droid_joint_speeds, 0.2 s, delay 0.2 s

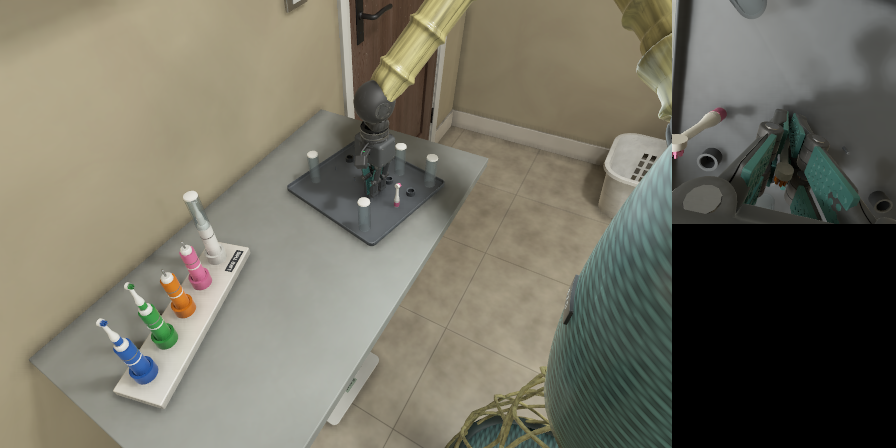R joints 130 46 18 118 -80 -43 -22, 615 -353 28, 0 0 -100, 95 -30 0, 5. Torso joints 663. Base. Camera 290 367 724, 37 -59 -72, -88 -46 -7

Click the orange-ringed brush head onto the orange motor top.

[0.22, -0.03, 0.15, 0.04, 0.26, -0.24, 0.07, 1.00, -0.002, 0.000, 0.000, 0.00]
